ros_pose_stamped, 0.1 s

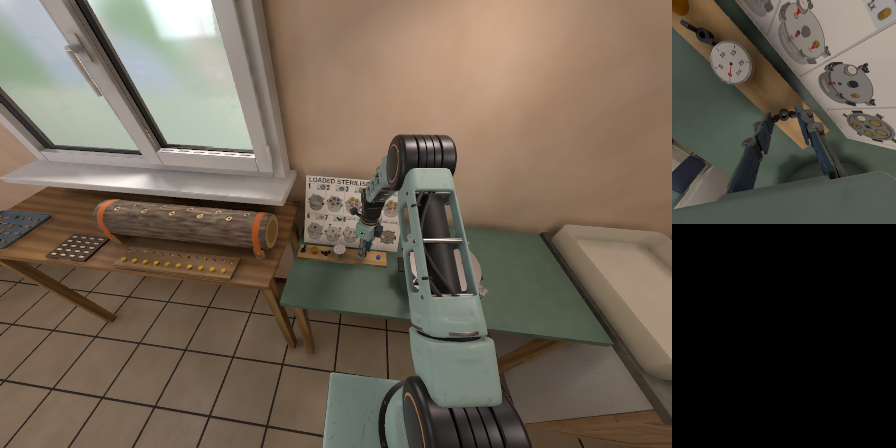R 580 85 60, 0 0 -100, 88 -48 0, 40. Base. Camera 1 144 797, 70 7 -71, 11 -99 0
pose: {position: {x: 0.5802, y: 0.0849, z: 0.0599}, orientation: {x: 0.859, y: 0.511, z: 0.000, w: 0.001}}
gripper: {position: 0.0401}
base: {forward: 0.0000, left: 0.0000, turn_left: 0.000}

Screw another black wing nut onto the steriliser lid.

pose: {position: {x: 0.5799, y: 0.0803, z: 0.1028}, orientation: {x: 0.859, y: 0.511, z: 0.000, w: 0.001}}
gripper: {position: 0.0303}
base: {forward: 0.0000, left: -0.0002, turn_left: 0.000}
